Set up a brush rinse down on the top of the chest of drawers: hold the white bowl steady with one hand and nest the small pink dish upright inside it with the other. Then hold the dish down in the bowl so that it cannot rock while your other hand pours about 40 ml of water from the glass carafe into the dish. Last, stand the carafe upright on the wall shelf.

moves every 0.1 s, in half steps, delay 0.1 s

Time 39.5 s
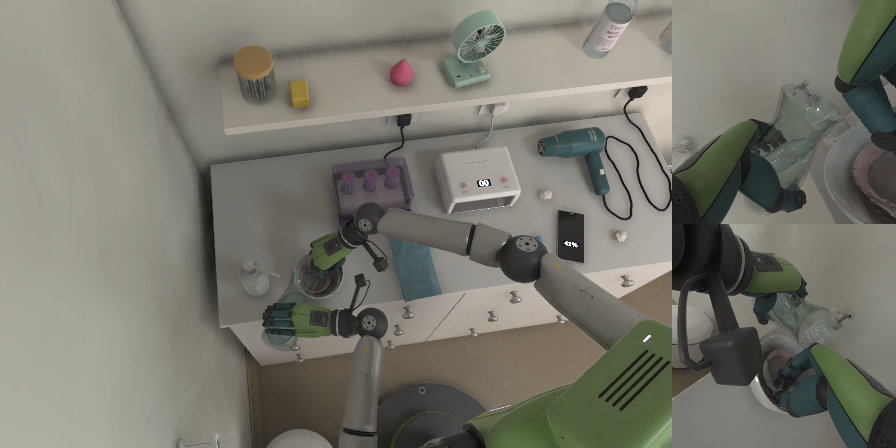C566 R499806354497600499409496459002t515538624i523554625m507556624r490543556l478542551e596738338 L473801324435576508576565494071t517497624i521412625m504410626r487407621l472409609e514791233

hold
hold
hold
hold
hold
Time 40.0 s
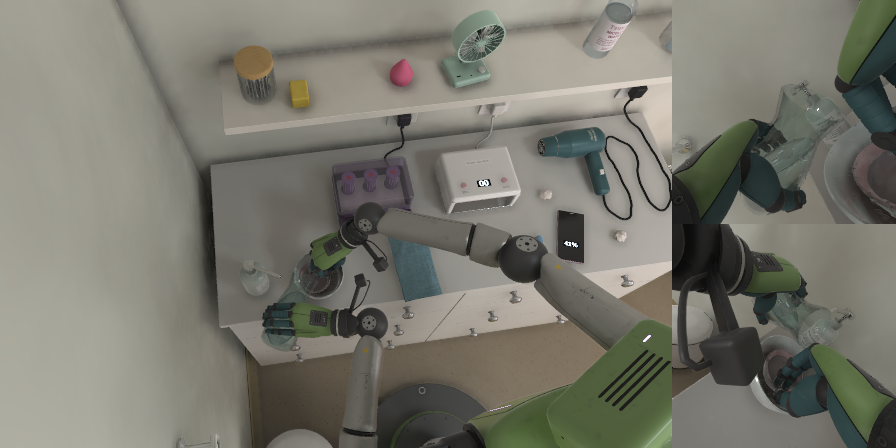C566 R499806354497600499409496459002t515538624i523554625m507556624r490543556l478542551e596738338 L473801324435576508576565494071t517497624i521412625m504410626r487407621l472409609e514791233

hold
hold
hold
hold
hold
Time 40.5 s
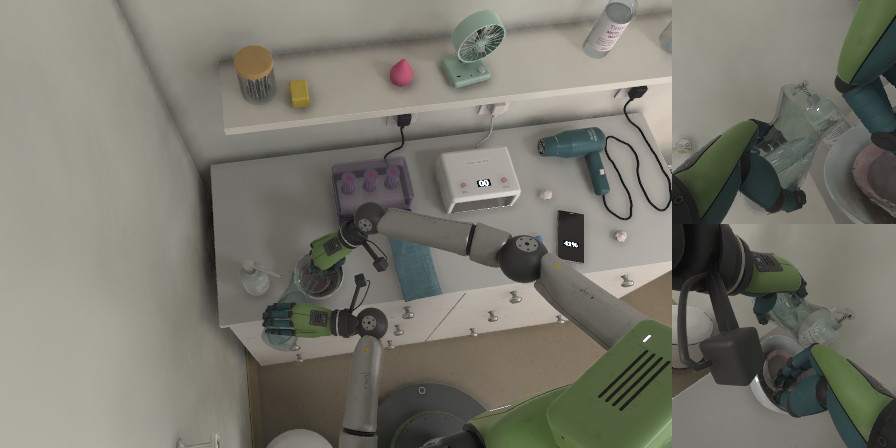C566 R499806354497600499409496459002t515538624i523554625m507556624r490543556l478542551e596738338 L473801324435576508576565494071t517497624i521412625m504410626r487407621l472409609e514791233

hold
hold
hold
hold
hold
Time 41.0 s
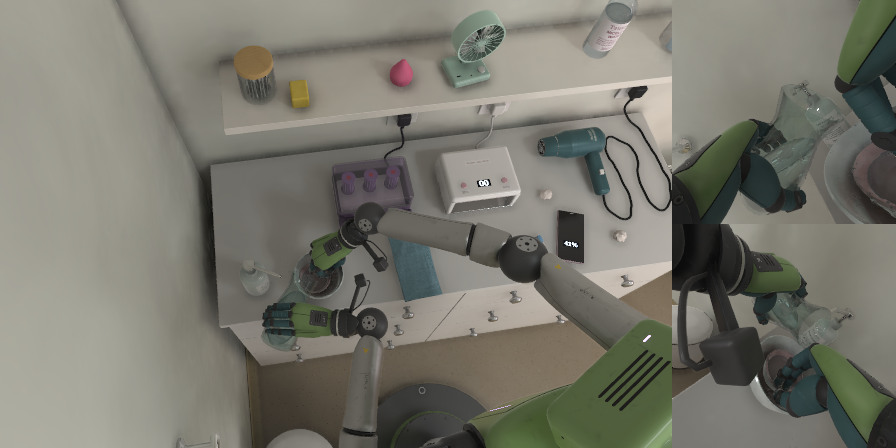C566 R499806354497600499409496459002t515538624i523554625m507556624r490543556l478542551e596738338 L473801324435576508576565494071t517497624i521412625m504410626r487407621l472409609e514791233

hold
hold
hold
hold
hold
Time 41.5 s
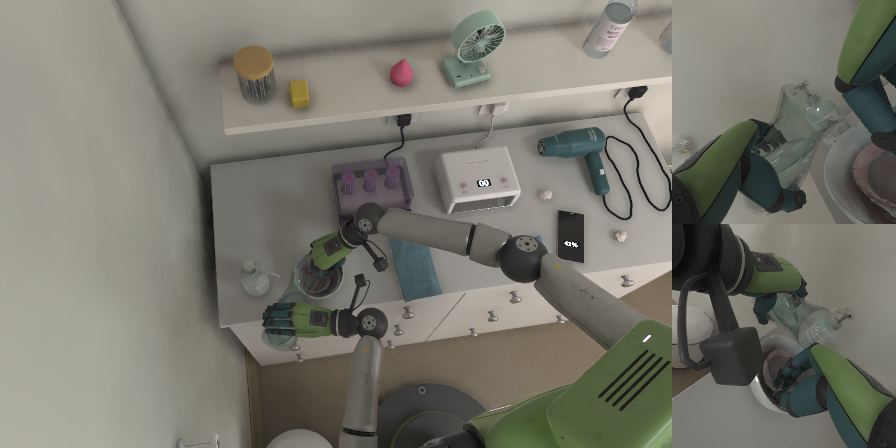C566 R499806354497600499409496459002t515538624i523554625m507556624r490543556l478542551e596738338 L473801324435576508576565494071t517497624i521412625m504410626r487407621l472409609e514791233

hold
hold
hold
hold
hold
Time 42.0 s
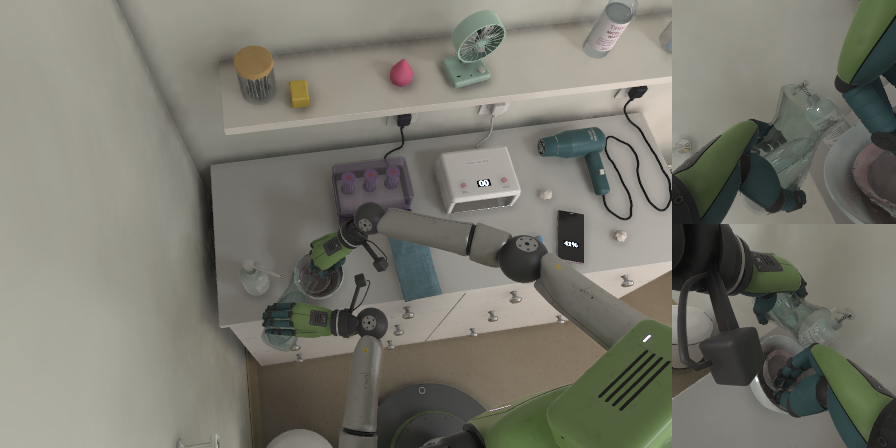C566 R499806354497600499409496459002t515538624i523554625m507556624r490543556l478542551e596738338 L473801324435576508576565494071t517497624i521412625m504410626r487407621l472409609e514791233

hold
Lt501462495m499511498r501506501
hold
hold
hold
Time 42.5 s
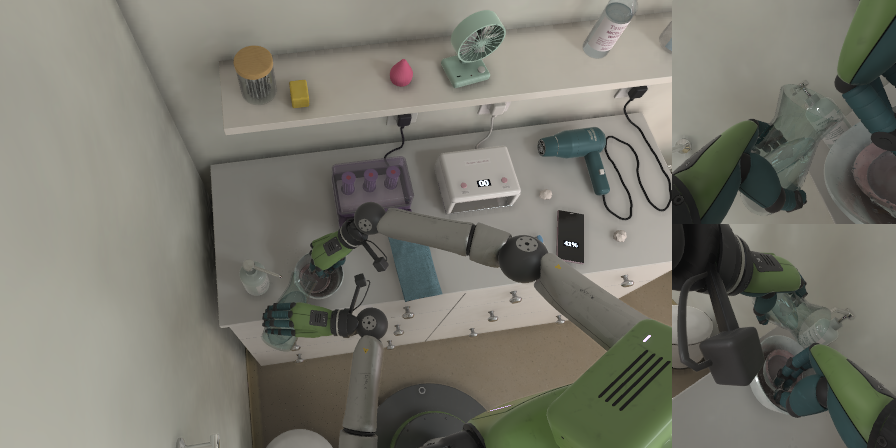C566 R499806354497600499409496459002t515538624i523554625m507556624r490543556l478542551e596738338 L473801324435576508576565494071t518497624i521412625m504410626r488408622l472410609e514791233

Lr500504500
L500496498
L499476485505500495500
Rt501512496m499495498 L499448469514500491500
Rt501505498i500498499m500498499 L501426463523500489500
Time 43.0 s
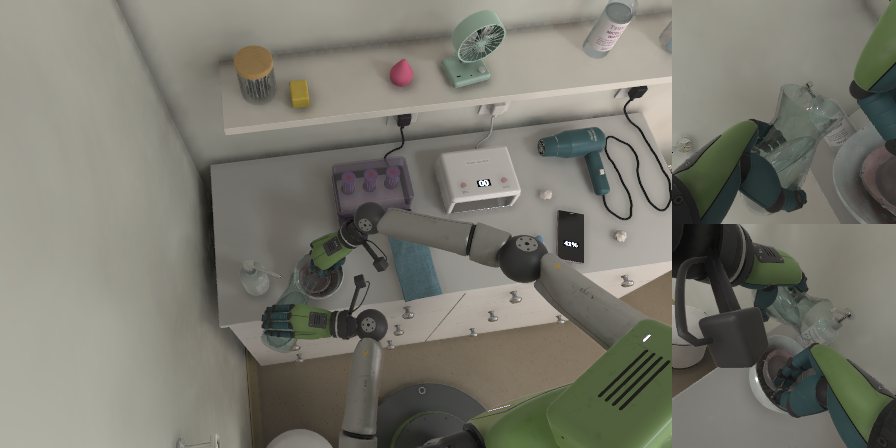C566 R498806355497600499409496459002t515538624i523554625m507556624r490543556l478542551e596738338 L473800323437577509577564495071t518497624i521412624m504410626r487408622l472410609e514791232

Rt500499500i500501500m500501500 L502414467530500487500e495494470
Rt500499500i500501500 L505410479533500483500e497498487
Rt500499500i500502500m500502500 L506412491533500483500e502502507
R500488500t500498500i500503500m500503500 L511410505533500483500e509506531
R500470500t500497500i500503500 L514406518532500485500e509508556
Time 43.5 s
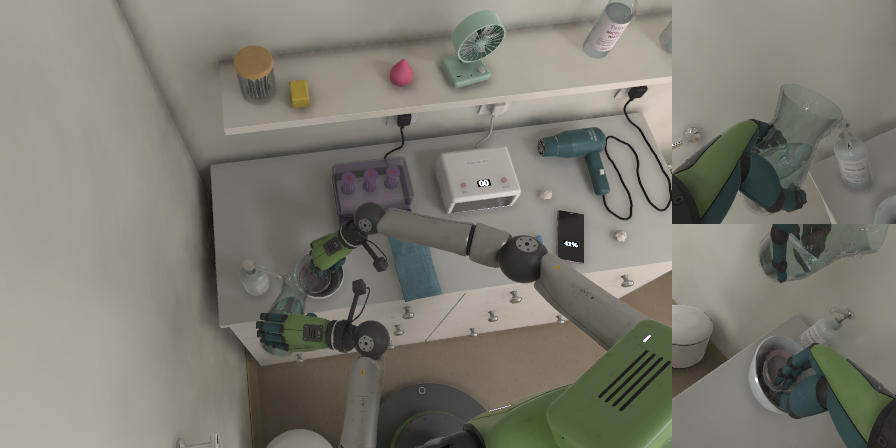C566 R499805354497600499409497459006t515536624i523556625m507557624r490543556l478542551e596738338 L474776317448579533585550513071t518496624i521412624m504410626r487408622l472410609e513790227

R502446500 L517402531528500486500e508506584
R507428504i500502500r500499504l500499503 L519404540524500487500t499463495r501505500l501501500e507500607
R529432517i500502500m500501500 L521404550519500490500t500461494i500521499m501513498e504492620
R556452532t500499500i500503501m500502501r500498507l501498506 L522408555514502493500l501502501e502480626
R573470540t500493500i500508501m500507501 L524412561512502493500e504470627
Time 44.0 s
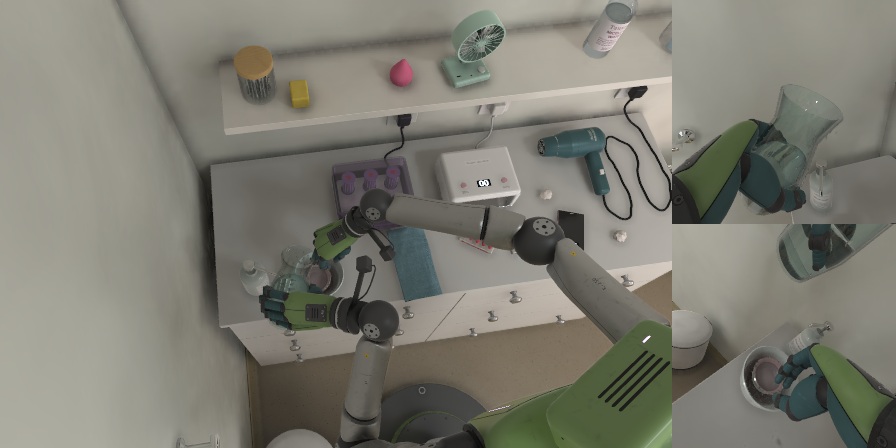C566 R501792356497600499409497459011t515534624i523559625m507560625r490542559l478541553e602730345 L478753326457575550590537523071t517496624i521412624m504410626r487407622l472409609e515791251

R576480541t500488500i500512500m500512500r500501503l500500503 L525416566512500493500e507460623
R567484537t500488500i500512500m500512500r500500502l500500502 L524416570512500495500
R553488529r500500502l500500502 L526420572512500495500
R531494516e526492511 L525424574512500495500
Rr500499501 L524426578512502495500
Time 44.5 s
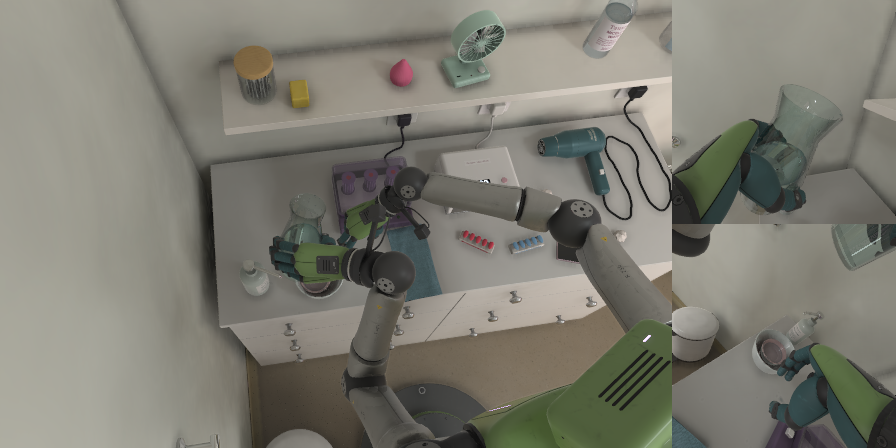C566 R519786366497600499409496460037t515521624i523573626m507573625r490541565l478539558e620728353 L485731344462571559592528526070t517496624i521412624m504410626r487407622l472410609e518780283

R501500502r500499501 L524430580512502495500e510438579
L526432580512500493500e496434569
L527436583512500493500e489430563
L525438584512502495500e489430555
L524442586512502495500e488430549
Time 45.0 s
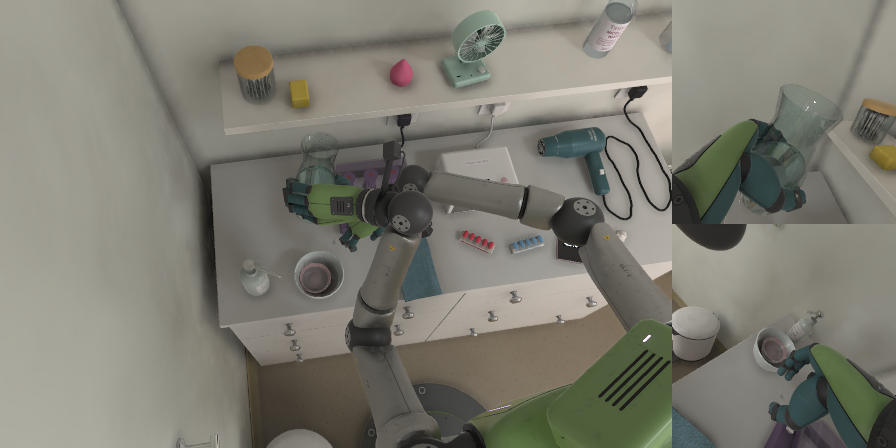C566 R520786367497600499409497459040t515520624i523574626m507574625r490540566l478540559e621727354 L493711369466566568594519528070t517496624i521412624m504410626r487407622l472410609e520762304

L526444589512502493500e485424546
L526450589512502493500e490426541
L525454592514500493500e489422536
L528458597514502493500e486418532
L526464597514502493500e487416528
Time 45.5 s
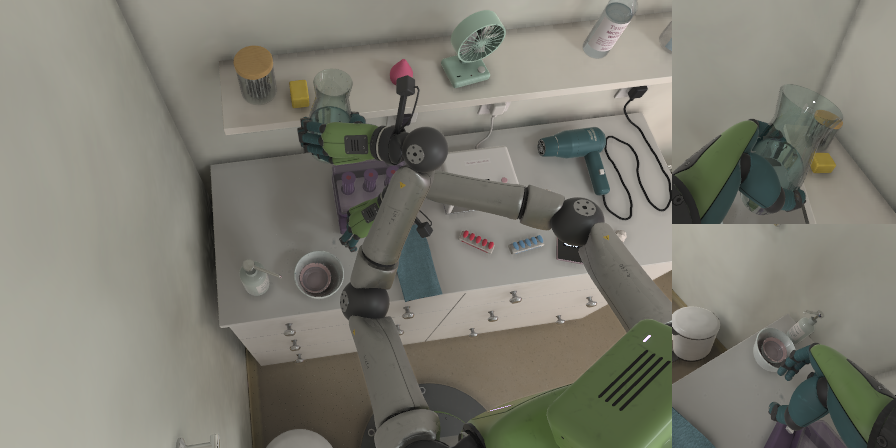C566 R520786367497600499409497459040t515520624i523574626m507574625r490540566l478540559e621727353 L500698395470559575595510529070t517496624i521412624m504410626r487407622l472409609e517741316

L523472598514502493500e494416525
L523482600512502493500e505412522
L523496600510502494500e516414520
L522508596e529414517
L515520572502500499500e526436511
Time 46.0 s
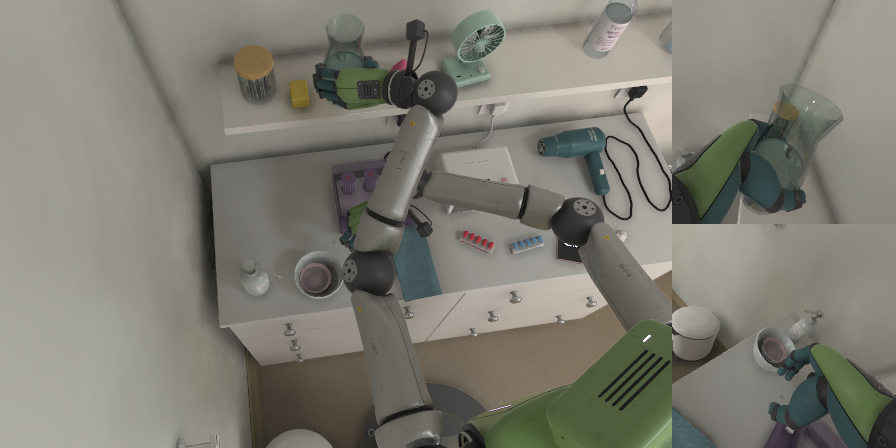C566 R520786367497600499409497459040t515520624i523574626m507574625r490540566l478540559e621727353 L507694422474552581596502529070t517496624i521412624m504410626r487407622l472409609e518718323

L507526541e513466505
L503520515e500492500
L501508504e496500499
hold
L500498498
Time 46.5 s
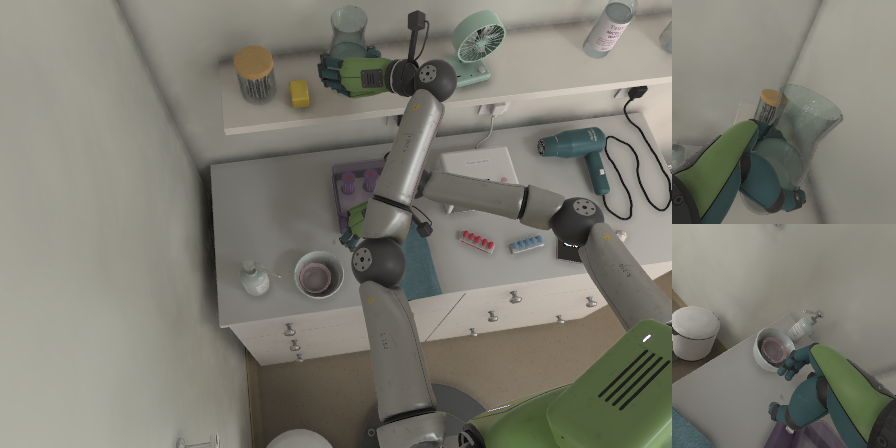C566 R520786367497600499409497459040t515520624i523574626m507574625r490540566l478540559e621727353 L508698431474552582596502529070t517496624i521412624m504410626r487407622l472409609e521709325

hold
hold
L500502498
L500508498e492502498
L500510500e490500498
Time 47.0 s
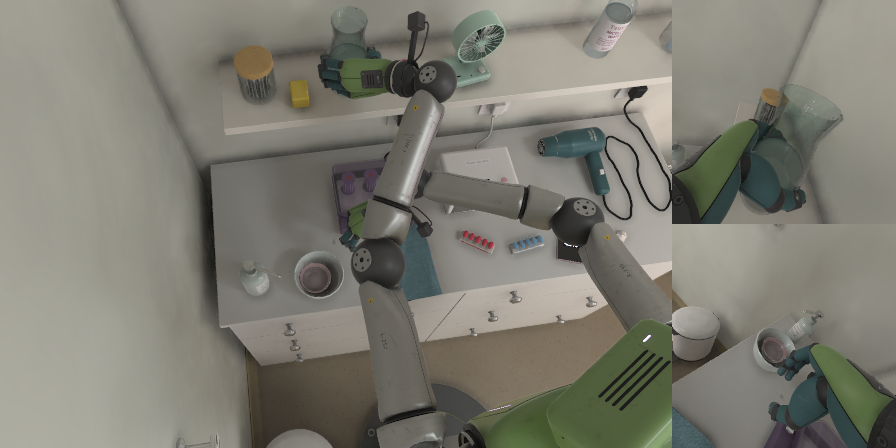C566 R520786367497600499409497459040t515520624i523574626m507574625r490540566l478540559e621727354 L508699430474552582596502529070t517496624i521412624m504410626r487407622l472409609e521710325

L500508500e490498498
L500506498e492496498
L500502498e492496498
L500502498e496498499
Le498500500
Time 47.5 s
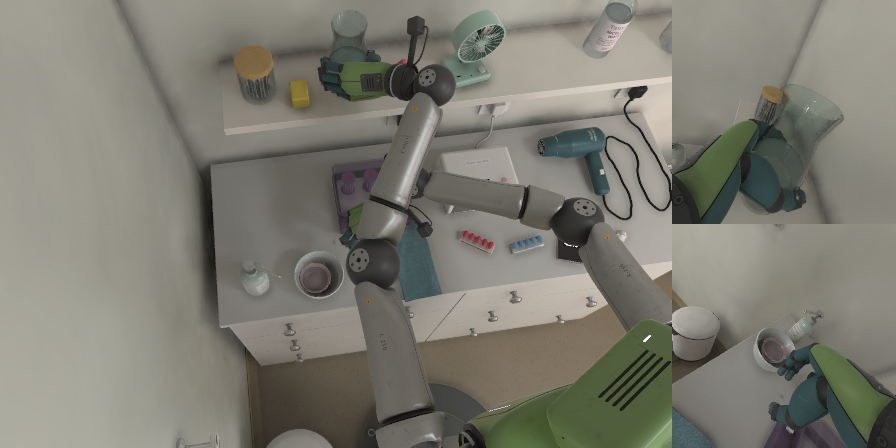C566 R520785367497600499409497459040t515520624i523574626m507574625r490540566l478540559e621727354 L508701431474552582596502529070t517496624i521412624m504410626r488407622l472409609e519709324

hold
hold
hold
L500504500t500480499i500511500m500507499r500503500l500501500
Lt499500500i500500501m500501500r500500501l499500500
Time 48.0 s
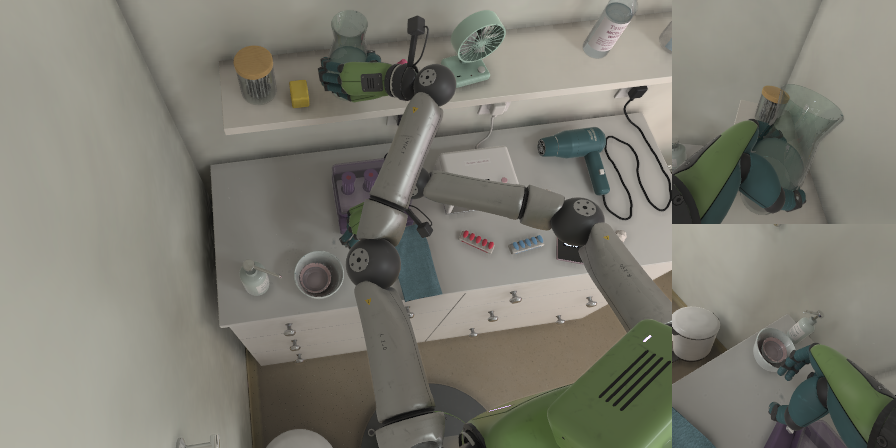C566 R520785367497600499409497459040t515520624i523574626m507574625r490540566l478540559e621727353 L508701430474552581596502529070t517496624i521412624m504410626r488407621l472409609e519709324

Lt500501500i500499500m500499500r500499500l501500500
Lt500501500m500499500r500499500l500498500
Lt500501500i500499500m500498500r500498500
L498502501t500501500i500498500m500497500r500497500l500497499
Lt498507500i499492500m500492500r500492500l500493497
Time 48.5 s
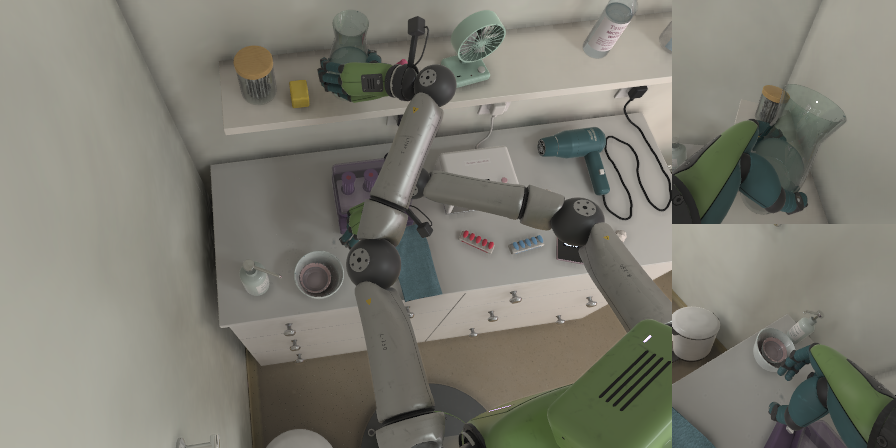C566 R520785367497600499409497459040t515520624i523574626m507574625r490540566l478540559e621727353 L508701430474552581596502529078t518500624i522408625m505407626r488404622l473408608e519709324

Lt497512499i499486500m500488500r500488499l499489495
Lt497517496i499484498m500484497r500484496l499489494
L500500500t498516494i500489496m500488496r500488495l500493496
Lt498511495i500495497m500495498r500495497
Lt500501500r500501500l500496498
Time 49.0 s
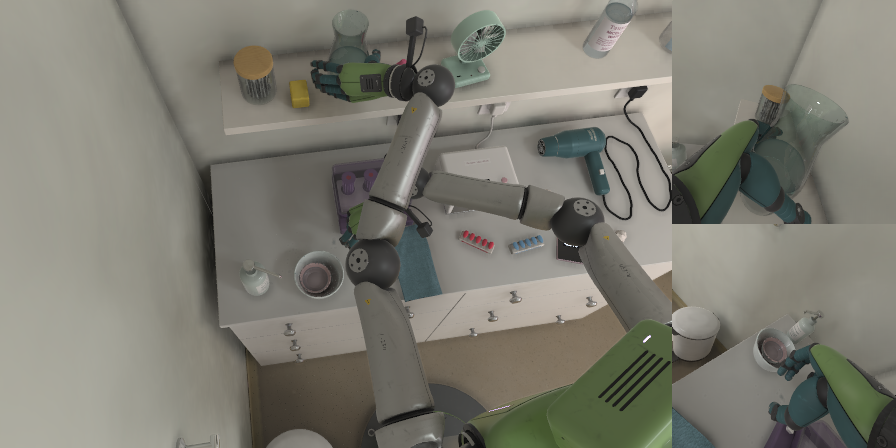C566 R520785367497600499409497459040t515520624i523574626m507574625r490540566l478540559e621727353 L508702430474552581596502529096t515521619i521390623m504389623r487386618l473396602e519709324

L504498491t501495502i500496497r500503502l499496498
L511496472t503493503i500496497
L516494450t500496501i500495496
L520492433i500498498l500498498
L523488421i500502500e455528483
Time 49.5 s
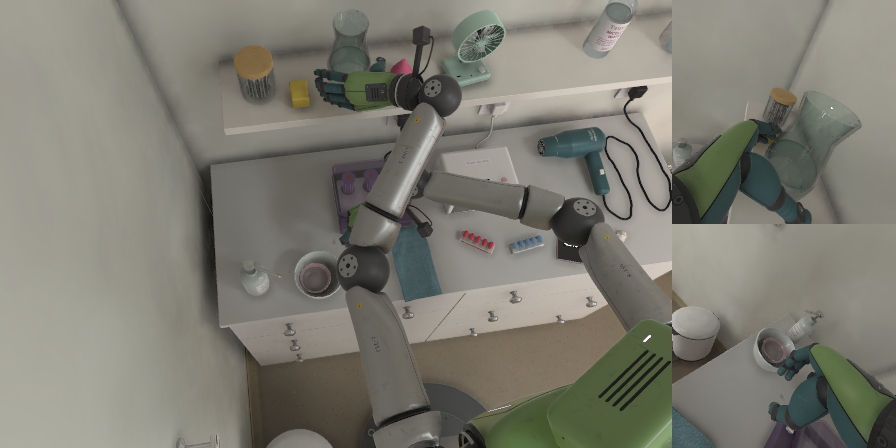C566 R520785367497600499409497459040t515520624i523574626m507574625r490540566l478540559e621727354 L511701423474552581596502529096t516516621i521388621m504389623r488389619l472393601e515713323

L526484410l499497498e457522483
L531482415500502500500e496550491
L527486432l499497498e554588499
L513494456498498500500l500499499e567578502
L501500480e537538501
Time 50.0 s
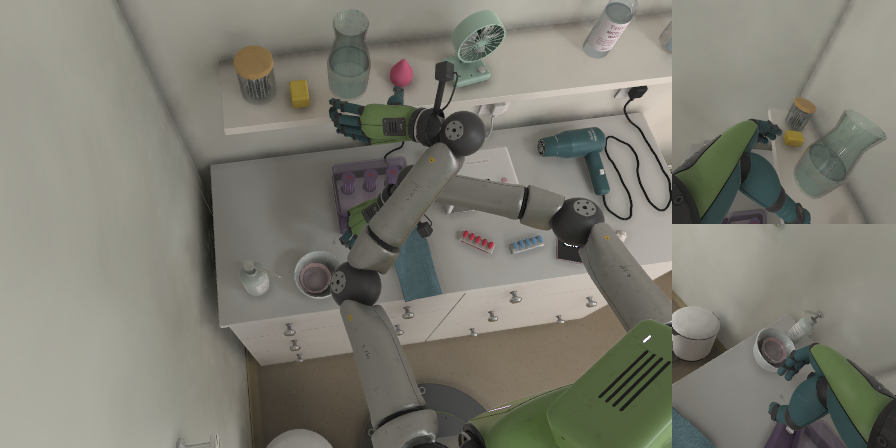C566 R520785367497600499409496459040t515520624i523574626m507574625r490540566l478540559e621727354 L518697402476552582596501528096t515516621i521390622m504389623r488389619l472391599e512727320

Ll500501500
hold
L500500500
L500500500l500498499
hold
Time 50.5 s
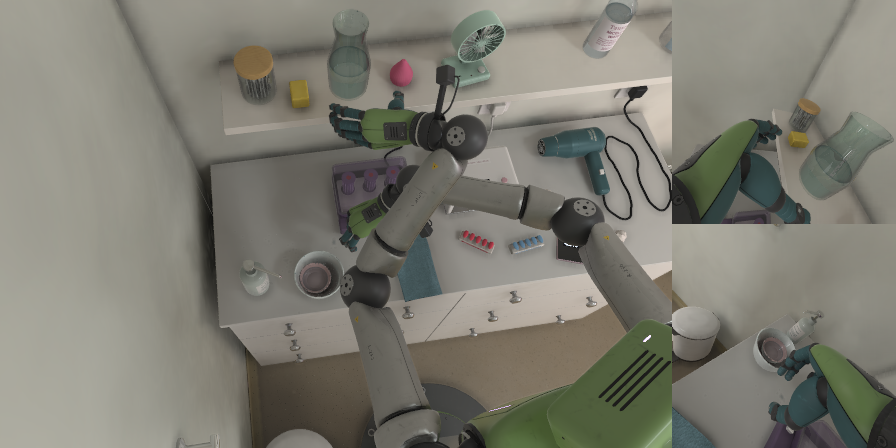C566 R520785367497600499409497459040t515520624i523574626m507574625r490540566l478540559e621727353 L517697401474552581596502529096t515516621i521390622m504389623r488389619l473395602e517731320

hold
Ll499498498
hold
hold
Ll499498499
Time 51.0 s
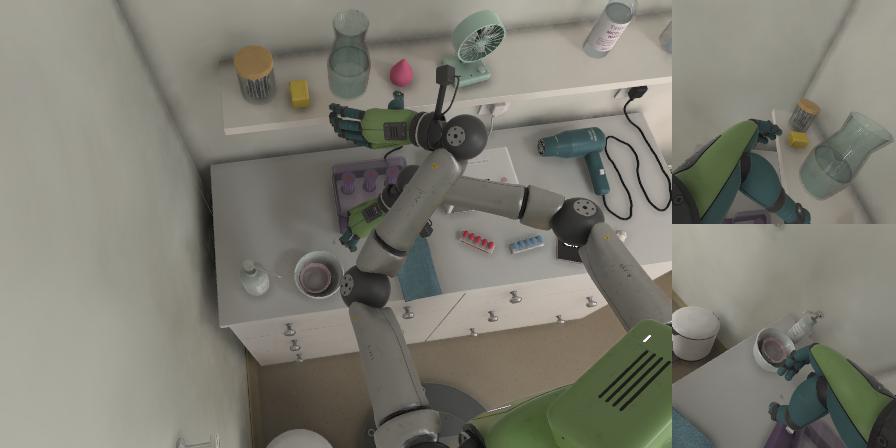C566 R520785367497600499409497459040t515520624i523574626m507574625r490540566l478540559e621727353 L517697401474552581596502529096t515516621i521390622m504389623r488389619l473394601e517731320

Ll499498499
Ll499498498
Ll500498499
Ll500499499
hold
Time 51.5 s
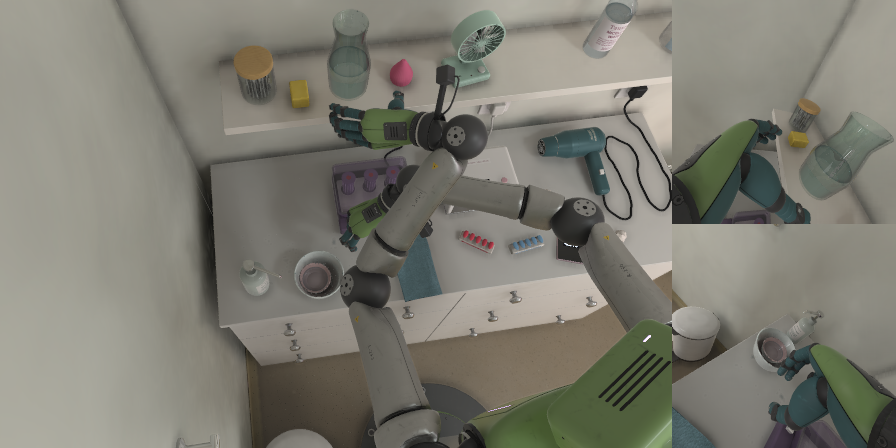C566 R520785367497600499409497459040t515520624i523574626m507574625r490540566l478540559e621727353 L517697401474552581596502529096t515516621i521390622m504389623r488389619l472393601e517731320

hold
Ll500498499
Ll500498499
Ll499498498
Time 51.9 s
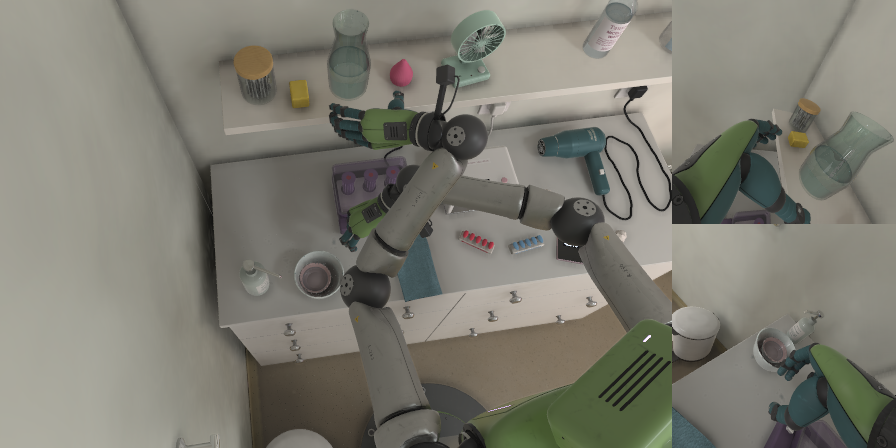C566 R520785367497600499409497459040t515520624i523574626m507574625r490540566l478540559e621727353 L517697401474552581596502529096t515516621i521390622m504389623r488389619l473394601e517731320

Ll499498498
hold
Ll500498499
hold
Ll499498498
Ll499498499
done
